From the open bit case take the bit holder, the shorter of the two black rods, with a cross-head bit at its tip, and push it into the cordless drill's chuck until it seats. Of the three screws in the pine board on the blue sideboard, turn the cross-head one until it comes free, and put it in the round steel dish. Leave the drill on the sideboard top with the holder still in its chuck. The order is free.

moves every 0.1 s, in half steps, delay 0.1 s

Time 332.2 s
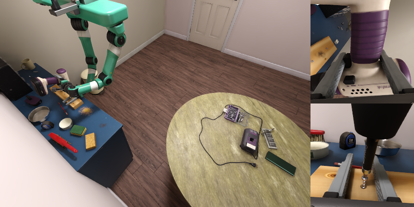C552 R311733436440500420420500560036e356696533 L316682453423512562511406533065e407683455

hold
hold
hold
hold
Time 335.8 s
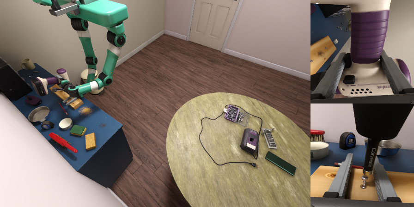C552 R311733436440500420420500560036e356696533 L316682453423512562511406532065e407683455

hold
hold
hold
hold
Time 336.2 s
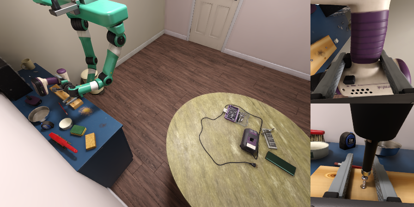C552 R311733436440500420420500560036e356696533 L316682453423512562511406532065e407683455

hold
hold
hold
hold
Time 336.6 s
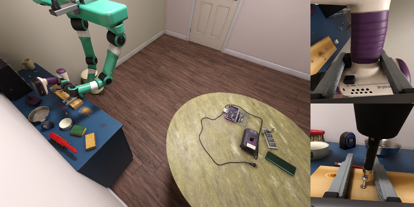C552 R311733436440500420420500560036e356696533 L316682453423513562511406533065e407683455

hold
hold
hold
hold
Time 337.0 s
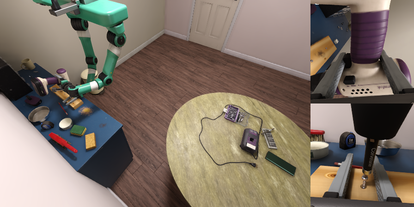C552 R311733436440500420420500560036e356696533 L316682453422512562511406533065e407683455

hold
hold
hold
hold
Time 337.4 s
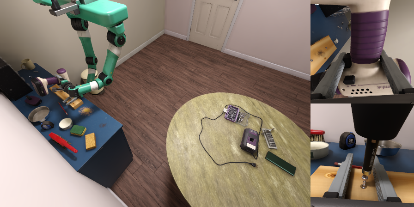C552 R311733436440500420420500560036e356696533 L316682453423512562511406532066e407683455

hold
hold
hold
hold
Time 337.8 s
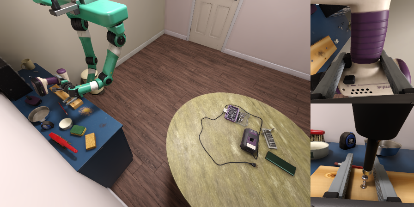C552 R311733436440500420420500560036e356696533 L316682453423512562511406532065e407683455

hold
hold
hold
hold
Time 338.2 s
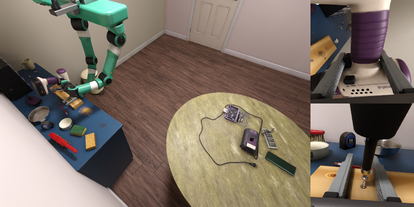C552 R311733436440500420420500560036e356696533 L316682453423512562511406532065e407683455

hold
hold
hold
hold
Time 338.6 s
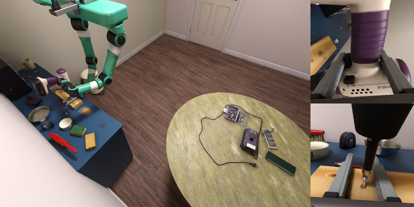C552 R311733436440500420420500560036e356696533 L316682453423512562511406532066e407683455

hold
hold
hold
hold
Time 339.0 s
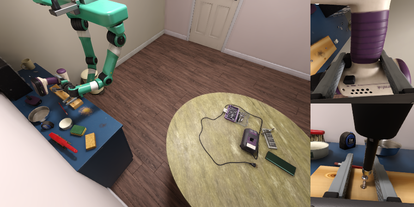C552 R311733436440500420420500560036e356696533 L316682453423512562511406532065e407683455

hold
hold
hold
hold
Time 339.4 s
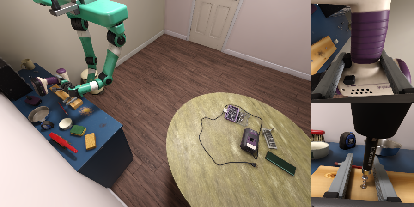C552 R311733436440500420420500560036e356696533 L316682453423512562511406532065e407683455

hold
L504534505
hold
L502534506
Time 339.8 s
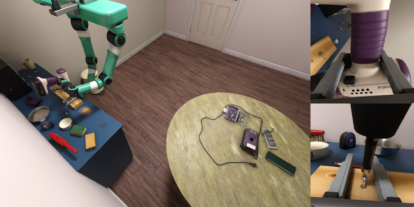C552 R311733436440500420420500560036e356696533 L316682453423512562511406532065e407683455

L502532506
L501532504
hold
L502532503
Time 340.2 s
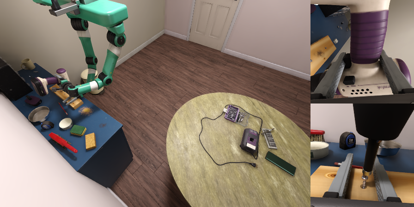C552 R311733436440500420420500560036e356696533 L315682453423512562511406532065e407683455

hold
hold
hold
hold
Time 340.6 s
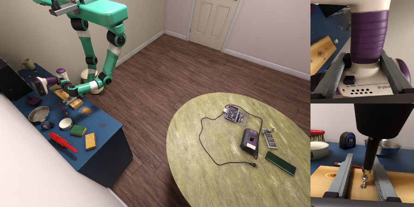C552 R311733436440500420420500560036e356696533 L315682454423513562510406532064e407683455

hold
hold
hold
hold
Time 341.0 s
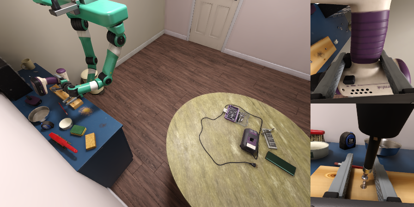C552 R311733436440500420420500560036e356696533 L315682454423513562511406533065e407683455

hold
hold
hold
hold
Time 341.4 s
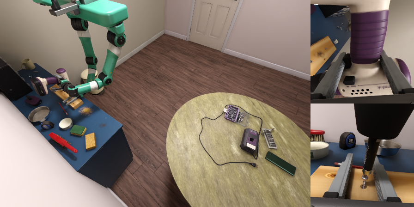C552 R311733436440500420420500560036e356696533 L315682454423512562511406532065e407683455

hold
hold
hold
hold
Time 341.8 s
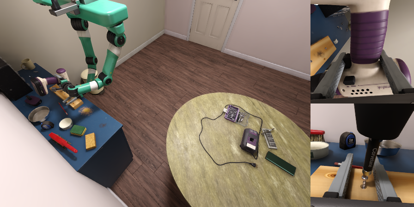C552 R311733436440500420420500560036e356696533 L315682454423512562511406532065e407683455

hold
hold
hold
hold
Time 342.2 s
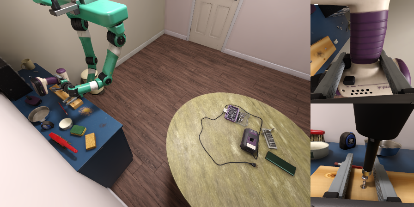C552 R311733436440500420420500560036e356696533 L315682454423512562511406532065e407683455

hold
hold
hold
hold
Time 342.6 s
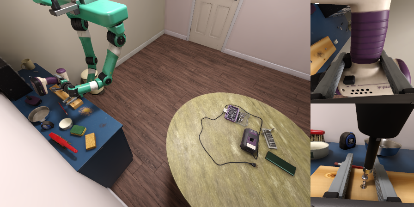C552 R311733436440500420420500560036e356696533 L315682454423513562511406532065e407683455

hold
hold
hold
hold
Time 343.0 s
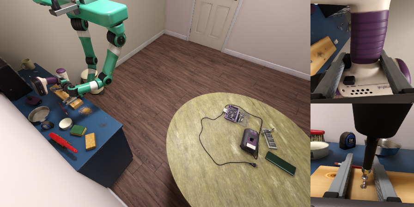C552 R311733436440500420420500560036e356696533 L315682454423512562511406532064e407683455

hold
hold
hold
hold
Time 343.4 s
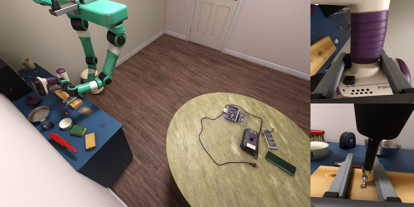C552 R311733436440500420420500560036e356696533 L315682454423513562511406533065e407683455

hold
hold
hold
hold
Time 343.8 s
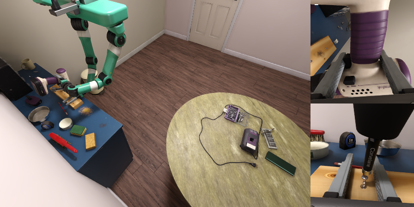C552 R311733436440500420420500560036e356696533 L315682454423512562511406532065e407683455

hold
hold
hold
hold
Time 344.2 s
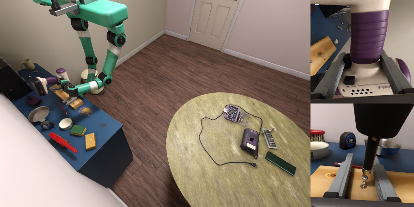C552 R311733436440500420420500560036e356696533 L315682454423512562511406533064e407683455

hold
hold
hold
hold
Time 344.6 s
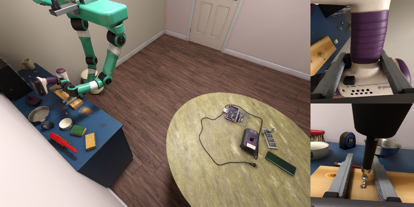C552 R311733436440500420420500560036e356696533 L315682454423513562511406533065e407683455

hold
hold
hold
hold
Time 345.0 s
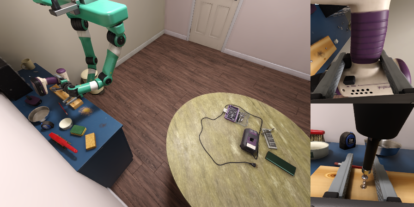C552 R311733436440500420420500560036e356696533 L315682454423513562511406532065e407683455

hold
hold
hold
hold
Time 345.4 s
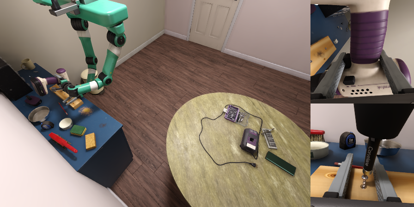C552 R311733436440500420420500560036e356696533 L315682454423512562511406532065e407683455

hold
hold
hold
hold
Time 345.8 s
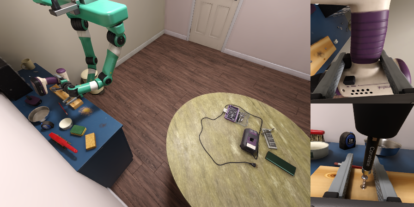C552 R311733436440500420420500560036e356696533 L315682454423512562511406532065e407683455

hold
hold
hold
hold
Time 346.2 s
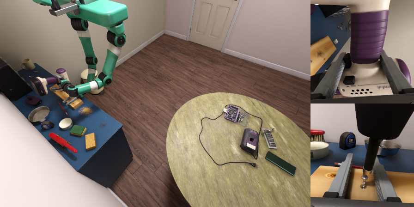C552 R311733436440500420420500560036e356696533 L315682454423513562511406533065e407683455

hold
hold
hold
hold
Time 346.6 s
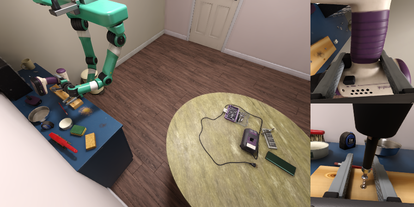C552 R311733436440500420420500560036e356696533 L315682454423512562511406532064e407683455

hold
hold
hold
hold
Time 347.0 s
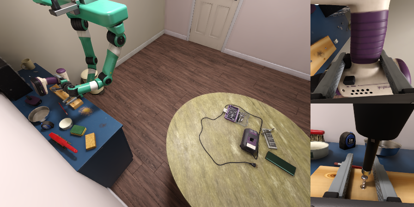C552 R311733436440500420420500560036e356696533 L315682454423512562511406532065e407683455

hold
hold
hold
hold
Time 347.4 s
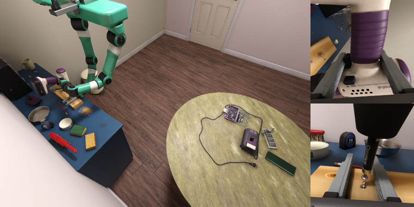C552 R311733436440501420420500560036e356696533 L315682454423513562511406532065e407683455

hold
hold
hold
hold
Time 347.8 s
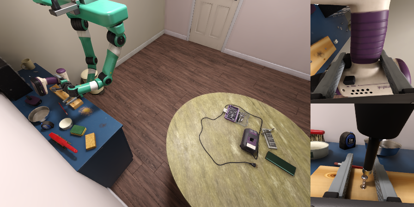C552 R311733436440501420420500560036e356696533 L315682454423512562511406532065e407683455

hold
hold
hold
hold
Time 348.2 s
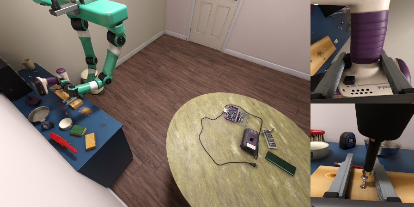C552 R311733436440500420420500560036e356696533 L315682454423512562511406532065e407683455

hold
hold
hold
hold
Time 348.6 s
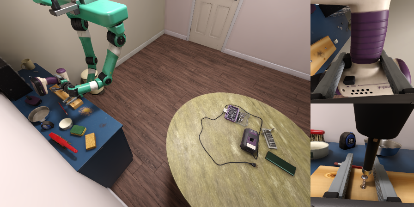C552 R311733436440500420420500560036e356696533 L315682454423512562511406533066e407683455

hold
hold
hold
hold
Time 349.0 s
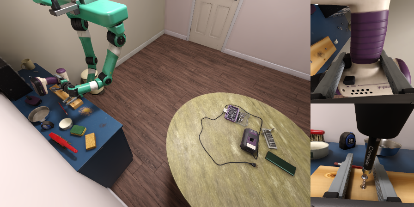C552 R311733436440500420420500560036e356696533 L315682454423512562511406533065e407683455

hold
hold
hold
hold
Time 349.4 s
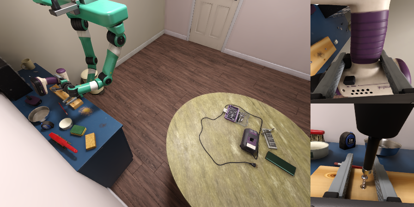C552 R311733436440500420420500560036e356696533 L315682454423512562511406532065e407683455

hold
hold
hold
hold
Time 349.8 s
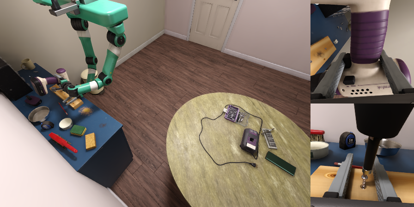C552 R311733436440500420420500560036e356696533 L315682454423512562511406532065e407683455

hold
hold
L502532503498498497500
hold
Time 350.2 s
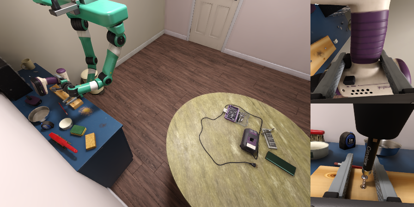C552 R311733436440500420420500560036e356696533 L315682454423512562511406532065e407683455

L504532505
L504532505498500497500
L505532503
hold
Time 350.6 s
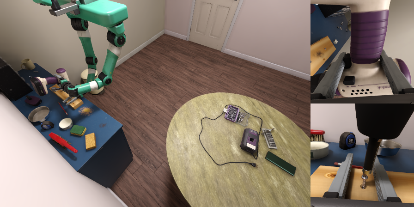C552 R311733436440500420420500560036e356696533 L315682454423512562512406532065e407683455

hold
hold
hold
hold
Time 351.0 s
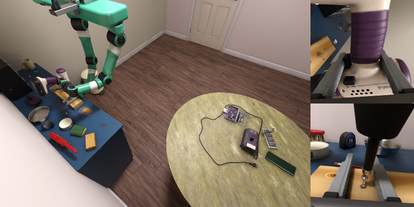C552 R311733436440500420420500560036e356696533 L315682454423511563512406532065e407683455

hold
hold
hold
hold
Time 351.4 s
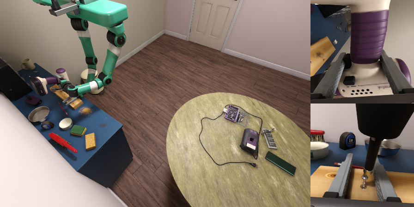C552 R311733436440500420420500560036e356696532 L315682454423511562512406532065e407683455

hold
L505532503
hold
hold
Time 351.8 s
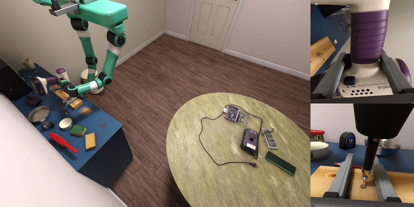C552 R311733436440500420420500560036e356696533 L315682454423511562512406531065e407683455

hold
hold
hold
hold
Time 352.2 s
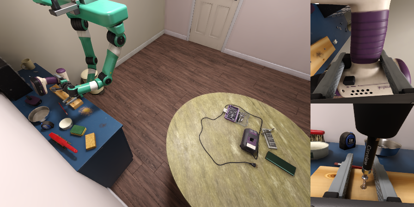C552 R311733436440501420420500560036e356696533 L315682454423511563511406531064e407683455

hold
hold
hold
hold
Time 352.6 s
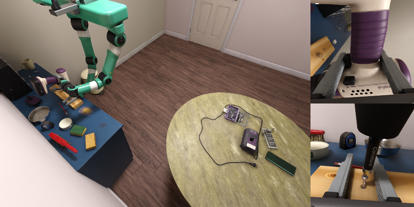C552 R311733436440501420420500560036e356696533 L315682454423511563512406531065e407683455

hold
hold
hold
hold
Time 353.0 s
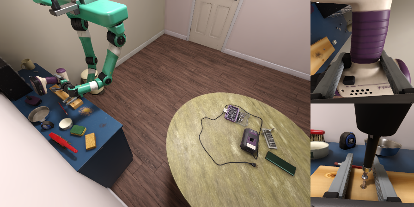C552 R311733436440500420420500560036e356696533 L315682454423511562512406531065e407683455

hold
hold
hold
hold
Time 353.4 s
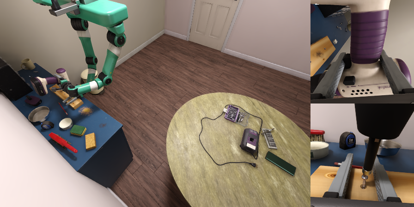C552 R311733436440500420420500560036e356696533 L315682454423511562512406532065e407683455

hold
hold
hold
hold
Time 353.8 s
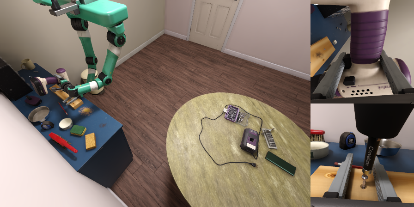C552 R311733436440500420420500560036e356696533 L315682454423511562512406531064e407683455

hold
hold
hold
hold
